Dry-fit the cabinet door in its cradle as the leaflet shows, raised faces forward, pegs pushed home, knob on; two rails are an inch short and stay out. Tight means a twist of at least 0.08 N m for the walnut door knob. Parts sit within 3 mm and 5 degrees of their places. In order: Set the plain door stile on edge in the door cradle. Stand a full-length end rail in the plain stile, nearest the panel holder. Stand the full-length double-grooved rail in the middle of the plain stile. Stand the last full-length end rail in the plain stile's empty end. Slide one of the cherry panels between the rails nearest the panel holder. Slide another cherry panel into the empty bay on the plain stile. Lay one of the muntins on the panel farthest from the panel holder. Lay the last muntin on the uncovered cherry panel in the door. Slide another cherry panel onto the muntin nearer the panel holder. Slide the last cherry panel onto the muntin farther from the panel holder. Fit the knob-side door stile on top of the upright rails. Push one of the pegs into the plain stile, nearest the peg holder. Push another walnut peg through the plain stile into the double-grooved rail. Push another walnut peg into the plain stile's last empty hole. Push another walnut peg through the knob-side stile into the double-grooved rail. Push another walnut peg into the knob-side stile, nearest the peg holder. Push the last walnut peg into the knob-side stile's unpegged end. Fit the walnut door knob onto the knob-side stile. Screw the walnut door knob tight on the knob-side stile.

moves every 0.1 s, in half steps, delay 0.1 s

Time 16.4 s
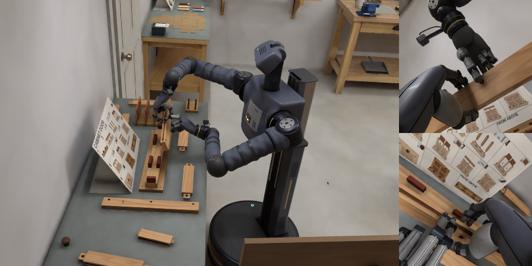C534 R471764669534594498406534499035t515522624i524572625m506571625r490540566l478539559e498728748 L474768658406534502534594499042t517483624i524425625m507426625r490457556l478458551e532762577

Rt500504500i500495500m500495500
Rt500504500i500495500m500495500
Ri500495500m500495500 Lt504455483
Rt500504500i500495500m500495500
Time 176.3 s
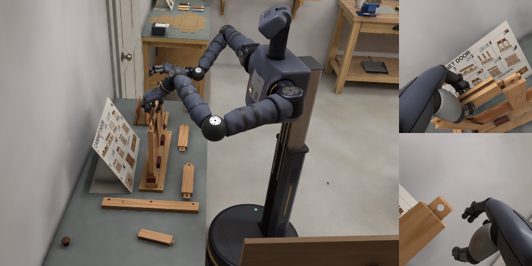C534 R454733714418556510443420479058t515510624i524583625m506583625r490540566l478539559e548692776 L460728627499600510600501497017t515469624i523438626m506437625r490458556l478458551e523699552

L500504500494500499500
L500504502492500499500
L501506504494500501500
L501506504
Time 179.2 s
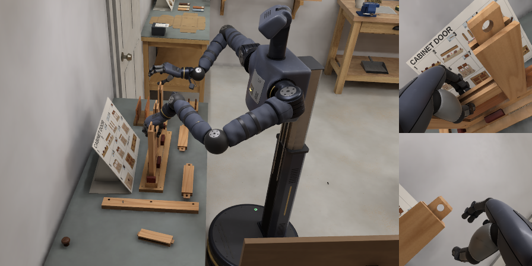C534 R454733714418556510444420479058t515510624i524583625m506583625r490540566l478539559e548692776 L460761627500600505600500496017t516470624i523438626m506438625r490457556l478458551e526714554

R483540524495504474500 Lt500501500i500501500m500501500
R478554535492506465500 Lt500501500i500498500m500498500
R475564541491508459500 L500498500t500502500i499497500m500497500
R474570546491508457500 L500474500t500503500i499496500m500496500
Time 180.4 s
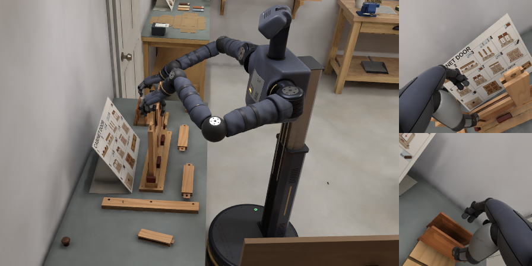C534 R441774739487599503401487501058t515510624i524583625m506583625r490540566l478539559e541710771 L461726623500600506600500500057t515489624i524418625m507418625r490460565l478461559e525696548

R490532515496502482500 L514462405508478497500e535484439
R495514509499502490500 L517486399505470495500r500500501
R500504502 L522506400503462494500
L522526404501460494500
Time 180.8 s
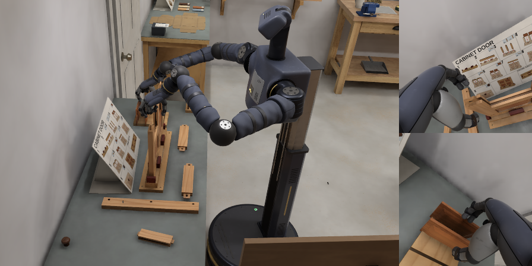C534 R439780742499600500400499502058t515510624i524583625m506583625r490540566l478539559e538714768 L464720602501599511598497519057t515489624i524417625m507418625r490460566l478461559e533695535

L522542406501458494500
L521552411501458492500
L519556415499458492500
L516560421497460492500e533518474
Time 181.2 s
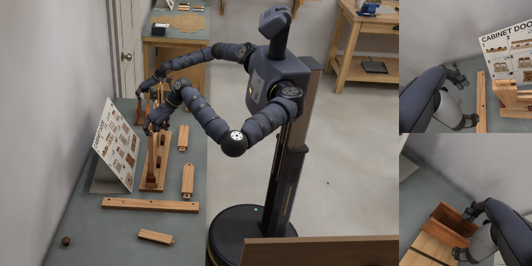C534 R439780742499600501400499503058t515510624i524583625m506583625r490540566l478539559e538714768 L469729582502599513587492549057t515489624i524417625m507418625r490460566l478461559e542701527

L513558430497466494500e529514478
L511548444499474494500
L509536459499480496500
L506534465498484496500
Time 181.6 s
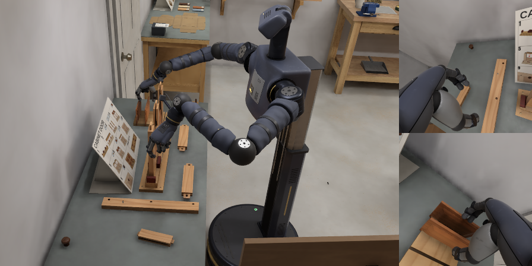C534 R439780742499600501400499503058t515510624i524583625m506583625r490540566l478539559e538714768 L472741568503599513572489568057t515489624i524417625m507418625r490460566l478461559e548704523

L505538463498484496500
L508550453498480496500
L511562440498476496500
L510572434496476497500
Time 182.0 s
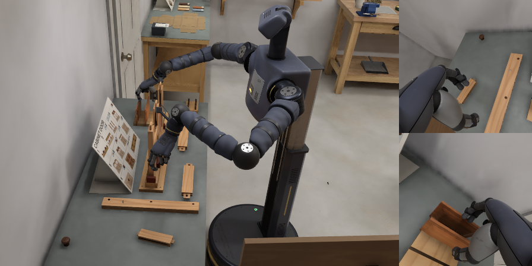C534 R439780742499600501400499503058t515510624i524583625m506583625r490540566l478539559e538714768 L474751558504599512561488578057t515489624i524417625m507418625r490460566l478461559e552708521

L510578434496478497500e523520491
L512580436494480499500e521522493
L512580436494480501500e522526495
L512584438494480501500e518524498
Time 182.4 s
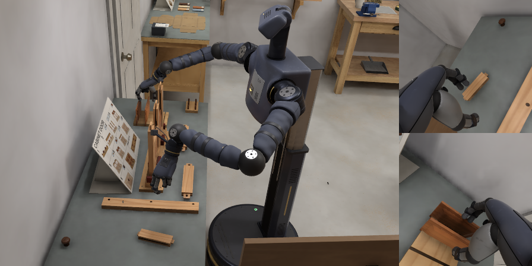C534 R439780742499600501400499503058t515510624i524583625m506583625r490540566l478539559e538714768 L477768544505600509547490588057t515489624i524417625m507418625r490460566l478461559e557713520

L512584438492482501500
L513584440492482503500
L513582442492482503500
L511574446492484503500
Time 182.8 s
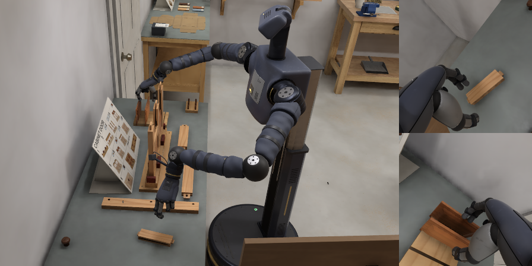C534 R439780742499600501400498503058t515510624i524583625m506583625r490540566l478539559e538714768 L479787530503600504534495594057t515489624i524417625m507418625r490460566l478461559e560719521

L510566452492488503500
L507550463494490503500
L507534475496492502500
L503516490
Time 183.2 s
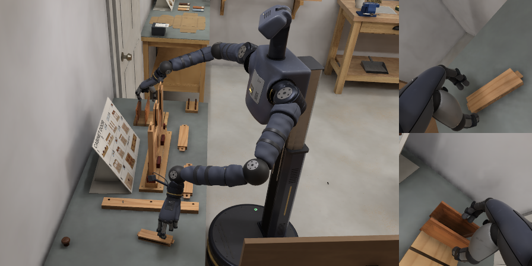C534 R439780742499600501400498503058t515510624i524583625m506583625r490540566l478539559e538714768 L481800520501600500525500597057t515489624i524417625m507418625r490460566l478461559e561724523

hold
L500500500
hold
L500504500e496494499
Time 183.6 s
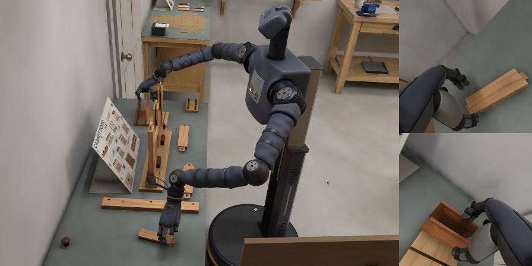C534 R439780742499600501400499503058t515510624i524583625m506583625r490540566l478539559e538714768 L482801519500600500524500597057t515489624i524417625m507418625r490460566l478461559e561724523

L500524500
L500544500
L500546502
L498534500
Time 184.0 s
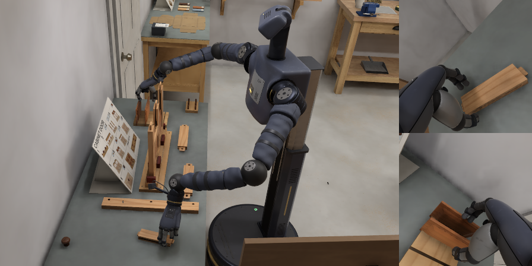C534 R439780742499600501400499503058t515510624i524583625m506583625r490540566l478539559e538714768 L481809519500600500524500597057t515489624i524417625m507418625r490460566l478461559e559727525

L500520500
L502506500
hold
hold
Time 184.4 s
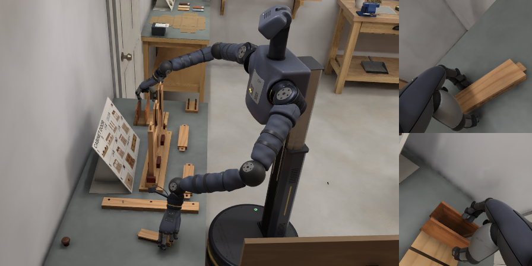C534 R439780742498600501400498503058t515510624i524583625m506583625r490540566l478539559e538714768 L482811519500600500524500597057t515489624i524417625m507418625r490460566l478461559e559728526

Lt500495500i500504500m500504500
Li500505500m500505500
Lt500495500i500505500
Lt500496500i500505500m500505500
Lt500496500i500505500m500505500
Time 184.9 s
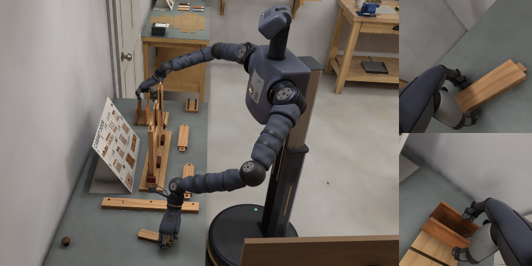C534 R439780742499600501400499503058t515510624i524583625m506583625r490540566l478539559e538714768 L481811519500600500524500597047t515484624i524422625m507422625r490460566l478461559e559728526

Lt500496500i500504500m500505500
Lt500496500i500504500m500505500
Lt500496500i500504500m500505500
Li500504500m500505500
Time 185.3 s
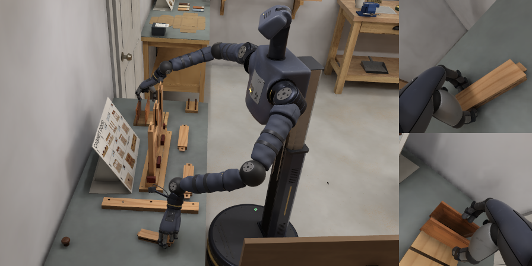C534 R439780742499600501400499503058t515510624i524583625m506583625r490540566l478539559e538714768 L481811519500600500524500597037t515480624i524428625m506428625r490460566l478461559e559728526

Lt499500500i500499500m500501500
Lt501483497i499506499m499507498r500500499l501499499
Lt503467489i498514496m499514494r500500497l501499497
Lt505456482i498521494m499521491
Lt504459482i498521493r500500497
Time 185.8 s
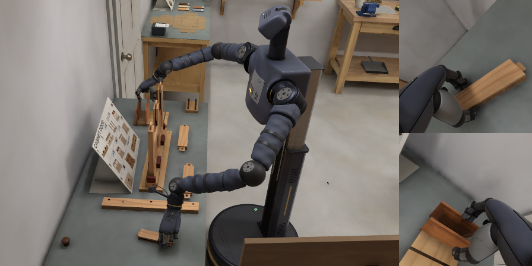C534 R439780742499600501400499503058t515510624i524583625m506583625r490540566l478539559e538714768 L481811519500600500524500597033t516477624i523429625m506430625r490460564l479460557e559728526

Lt504459482i498523492m499523490r500500497l500500498
Ll500500498
Lr500500497l500500498
R502496498498498500500t500505500i500495500m500496500 L500496500i497523493r500500497l500499498
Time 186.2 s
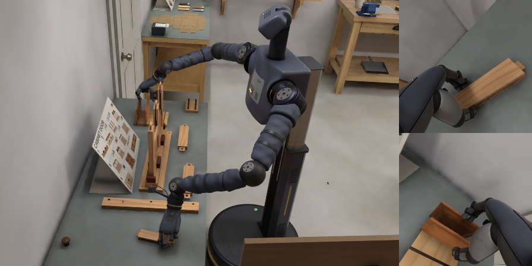C534 R439780742499600501400499503058t515510624i524583625m506583625r490540566l478539559e538714768 L481811519500600500524500597032t516476624i524430625m506430625r491460561l479460555e559728526

R507476489492494501500m500495500 L500476500500502500500
R513450478486488504500t500505500i500495500 L500456502500504500500r499499497l500499498
R520428467480482504500t500504500i500496500m500495500 L505460509500512500500
R523414461476478505500t501504500i500498500m500498500 L508474519498522500500
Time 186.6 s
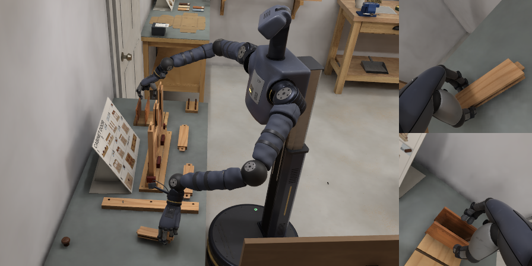C534 R442770737497600491400496494047t515516624i524577625m506578625r490540566l478539559e541707772 L482805520500600500529500596032t516476624i523429625m505430625r490459557l478459552e561725523

R523410457474478505500t501517497i499492499m500492498r500500498l501500498 L510484529496534502500r500499499l500499499
R523410455472478505500t500503500i500498500m500499500r501500500l501500500 L513486539497546504500e527482476
R524410451472478505500t501513498i499492499m500492499r500500498l501500499 L518482544495552507500e539476471
R523412447473478507500t500492502i500503501m500502502r500500501l500500501 L520472546496554513500t503459482r500498499e545476470
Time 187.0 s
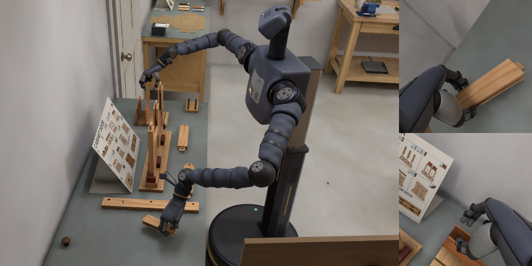C534 R447750726496596471403489479033t515525623i523572625m506573624r490540565l479539559e545694775 L484801528497600496558505581032t516476624i523429625m505430625r490458556l478458551e567721518

R523416443473480507500t500493501m500502501 L524464545496554519500e556472467
R521416439475480507500 L526456543497552525500
R518420437477482507500 L526448545496550531500
R518424433475484507500 L524444547496546535500
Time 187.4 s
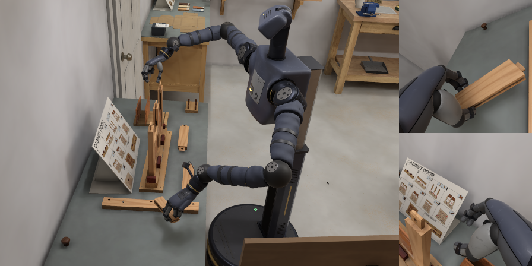C534 R451732712496588454408479468042t515519624i523575626m506575625r490540566l479539559e547688776 L489791538477597497583521552032t515476624i523430625m505430625r490457556l478458551e581715511

R517430427477484507500 L522444548498538534500
R516436421479484507500 L519448542498530532500
R514442416481486506500 L514460534499520526500
R511448412483486508500 L511468527499514522500
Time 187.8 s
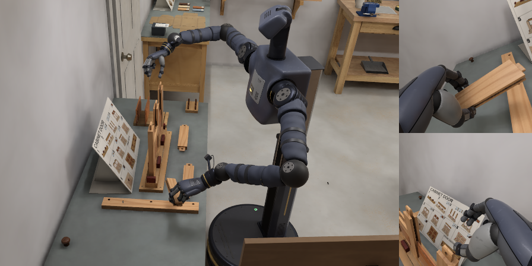C534 R456717695498580440413469462042t515518624i523575626m506575625r490540566l479539559e544693775 L492780548455589502585542531032t514476624i523430625m505430625r490457556l478458551e591712509

R508456406487486510500e455556477 L510464533497512527500
R508462402491486509500e446558469 L512454545496512533500
R510468400497486510500e436554460 L513442559495510541500
R511476398502488512500 L511434571492506549500
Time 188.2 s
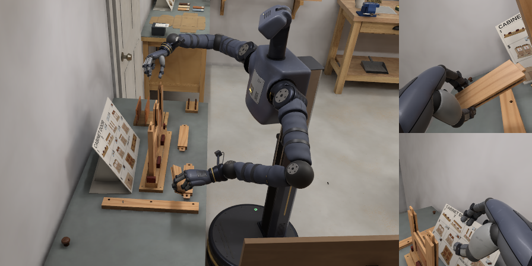C534 R458708673499576435420460455042t515518624i523575626m506575625r490540566l479539559e533706768 L494769558435576504575563522032t514476624i523430625m505430625r490457556l478458551e595714509

R512480402508490513500 L506434582490498552500e473558524
R513482410512492513500 L503434584488490552500e454576538
R511486430513494510500 L497434585486482550500e444590553
R512490448513498508500 L493432586484476548500e436598571
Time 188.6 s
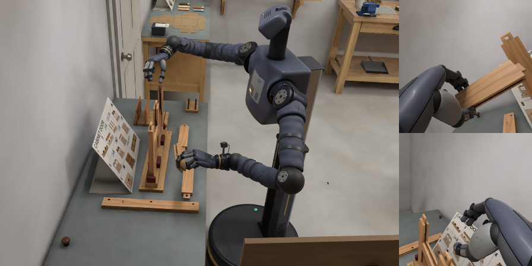C534 R461705654497581441427457446042t515518624i523575626m506575625r490540566l479539559e519711757 L494753575411546493544588519032t514476624i523430625m505430625r490457556l478458551e587729517

R514490452513500508500 L486432584482470547500e428596588
R519488443515500510500 L482432583481466543500e422586599
R525482426524502513500 L478428577479464541500e418568603
R531474411530504516500 L473426572477464539500e418546601
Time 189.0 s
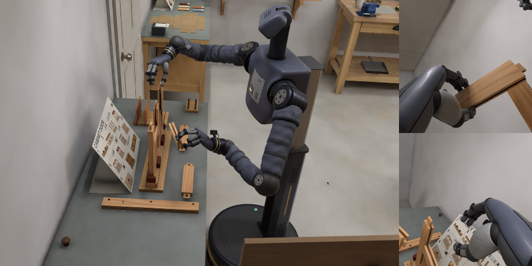C534 R465702641490587452430459441042t515518624i523575626m506575625r490540566l479539559e508710746 L490736592407512465509599510032t514476624i523430625m505430625r490457556l478458551e570748537

R533470409532506516500 L468422565474464536500e417524595
R532472417530508514500 L467420559474464534500e420506587
R529478440524506513500 L469424554473466530500e429492574
R521484461515504510500 L472432548477470525500e437484560
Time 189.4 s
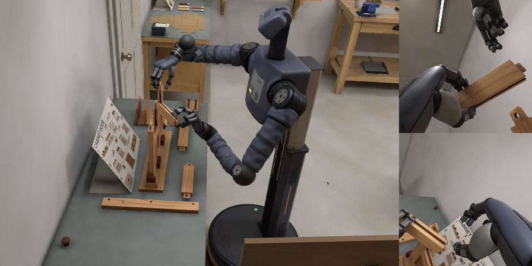C534 R471697625478594473432465436042t515518624i523575626m506575625r490540566l479539559e494700724 L483718604421480442483598489032t514476624i523430625m505430625r490457556l478458551e552750557

R510492481507502505500 L478446537482478520500
R503498496502500502500 L485462524488486514500
R500500500 L491482511493492505500
L498494502
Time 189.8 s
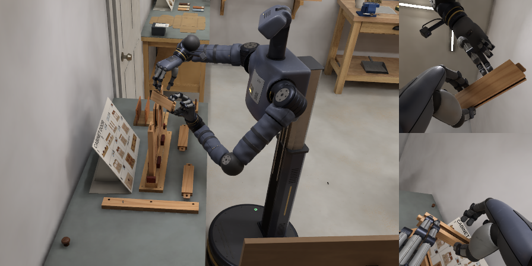C534 R472696623475594476432466435042t515518624i523575626m506575625r490540566l479539559e492698720 L480709610432466435476594476032t514476624i523430625m505430625r490457556l478458551e545748564

L502498498500502500500
hold
hold
R505514489502500498500
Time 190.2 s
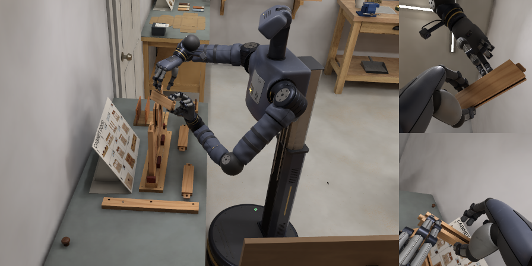C534 R472696622475594476432466435042t515518624i523575626m506575625r490540566l479539559e492698720 L480709610432466435475594476032t514476624i523430625m505430625r490457556l478458551e545747563

R507528479501500496500 Lt506459482i498523492
R503534477501500496500
R498534484
R497528490
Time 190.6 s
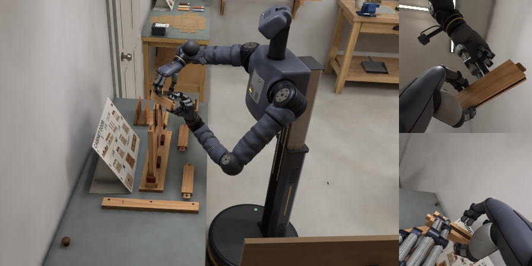C534 R473702618478595478431468435042t515518624i523575626m506575625r490540566l479539559e492701717 L480709610432466435475594476032t514477624i524430625m505430625r490457556l478458551e545747563

R498520496 L500500502
R498510498
hold
hold
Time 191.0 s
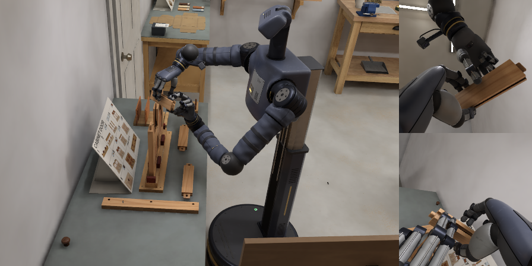C534 R472705618478595477431468435042t515518624i523575626m506575625r490540566l479539559e492703717 L480709610432466435475594476032t514477624i524430625m505430625r490457556l478458551e545747563

hold
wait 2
Rt500506500i500494500m500495500
hold
Rt500506500i500494500m500495500
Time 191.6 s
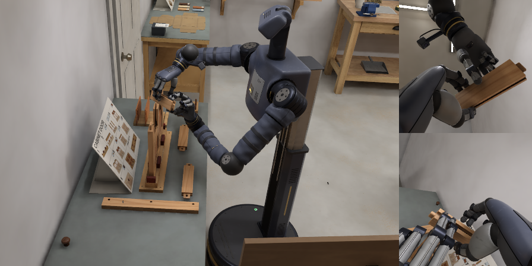C534 R472705618478595477431468435034t515522624i523571626m506571625r490540566l479539559e492703717 L480709610432466435475594476032t514477624i524430625m505430625r490457556l478458551e545747563

Rt500504500i500494500m500495500
Rt500504500i500494500m500495500
Rt500504500i500494500m500495500
Rt500504500i500494500m500495500
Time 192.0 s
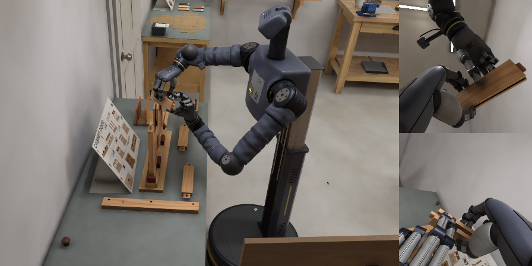C534 R472705618478595477431468435023t515527624i523564626m506565625r490540566l479539559e492703717 L480709610432466435475594476032t514477624i524430625m505430625r490457556l478458551e545747563

Rt500504500i500494500m500495500
Rt499500500i500499499m500495500
Rt500501500i500496499m500499500
Rt500509498i499494498m500497498r500500499l500500499
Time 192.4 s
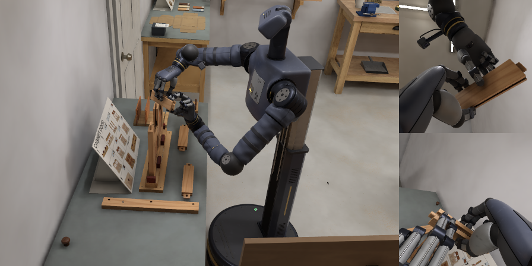C534 R472705618477595477431468435020t515527625i524562626m506562626r490540566l479539559e492703717 L480709610432466436475594476032t514477624i524430625m505430625r490457556l478458551e545748563

Rt501516496i499491498m500495497r500500497l500500497
Rt501519494i498489496m500492496l501500497
Rr500500497
Rt502518494i498488496r500500497l501501498
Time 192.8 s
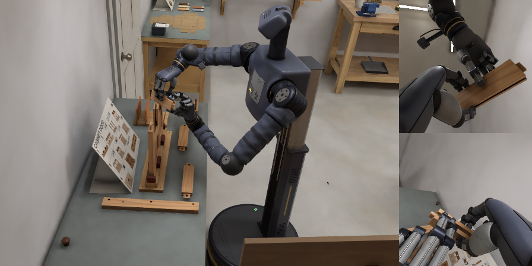C534 R472705617478595477431468435017t515529624i523561626m506561625r490540562l479540556e492703717 L480709610432466436475594476032t515477624i524430625m505430625r490457556l478458551e545748563

Rl501501498
Rr500500497l500500498
Rr500500497l500500498
hold
Rr500501497l500501498 Lt503478494i498512497m500512496
Lt500499500i500501500m500501500
Lt500501500i500499500m500499500
Rr500501499l500501499 Lt500502500i500497500m500497500
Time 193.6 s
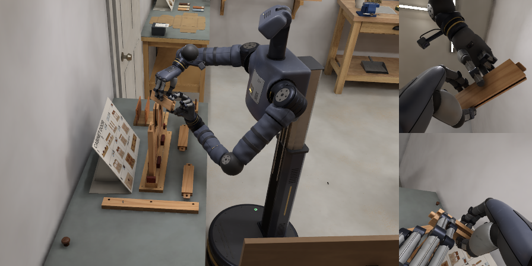C534 R472705617477595477431468435017t515529624i524561626m506561625r490541557l478541552e492703717 L480709610432466436475594476035t515479624i524429625m506429626r490457556l478458551e545748563

Lt500502500i500496500m500496500
Lt500508500i500492500m500492500r500501502l500501501
Rr499501499 Lt501513500i500488500m500488500r500504503l501502505
L500500500t501509500i500492500m500492500r500501505l500501503
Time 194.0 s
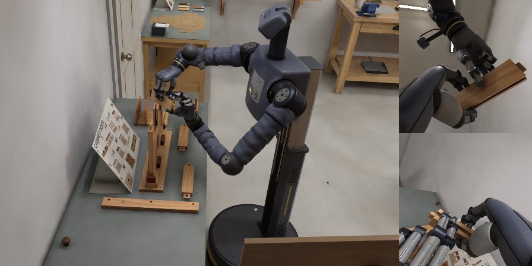C534 R472705618478595477431468435017t515529624i524561626m506561625r490542556l478542551e492703717 L480709610432466435475594476047t514484624i524423625m506422626r490458557l478459552e545747563

Lt500504500m501496500r500501503l501501505
Lr500499505l500501504
Lt500499500
Ll500501502
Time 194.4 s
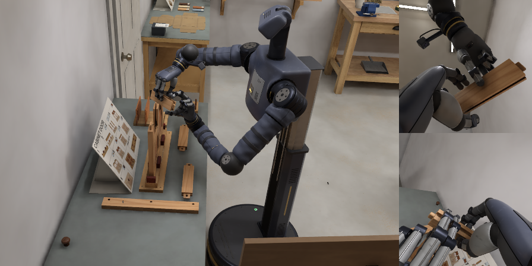C534 R472705618478595477431468435017t515529624i524561626m506561625r490542556l478542551e492703717 L480709610432466435475594476059t515491624i524417625m506416626r490459562l478460558e545747563

L511504509r500500502
L530514527l501500501
L538522529498502496500
L537526520495508491500r500501501
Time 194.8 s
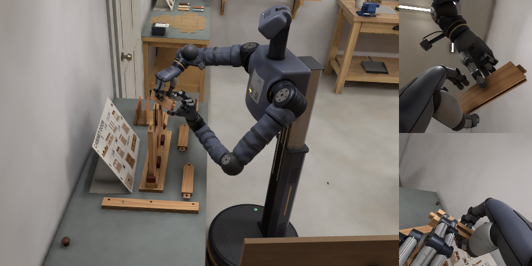C534 R472705617478595477431468435017t515529624i524561626m506561625r490542556l478542551e492703717 L484711614431466436476594476059t515490624i524417625m507416626r490459565l479461559e547750565

R498500514499504496500 L535534504490516481500
R488504536499514490500 L535544492484522472500
R479506557498522486500 L534552486479528464500e548492415
R473500572502528484500 L528558482477530461500e549478407
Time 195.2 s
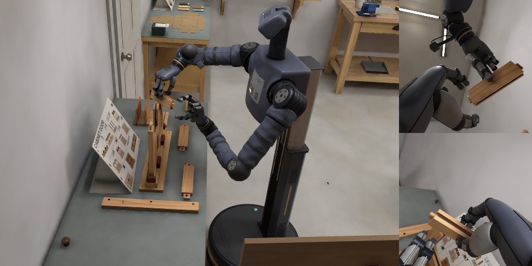C534 R470706623481596478425471440017t515529624i524561626m506561625r490542556l478542551e494704722 L491720614418474449489595470059t515490624i524417625m507416626r490460566l479461560e556751552

R475494570502526484500 L517560478477530459500e549468407
R483490557502522488500 L504562471478530456500e545456410
R490492548503518492500 L492564465480530456500e537444413
R492494549501518496500 L483564460480530456500
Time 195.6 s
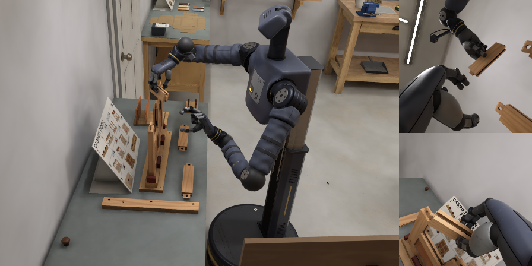C534 R466705637487598482413480455017t515529624i524561626m506561625r490542556l478542551e496701729 L493734610404497472510588454059t515490624i524417625m507416626r490460566l479461560e566741533

R494504563501524496500 L475564459480528454500
R494518579503530496500 L470562457480528452500
R493530590505532493500 L468562458482528452500
R491540590509536489500 L468562456482528452500
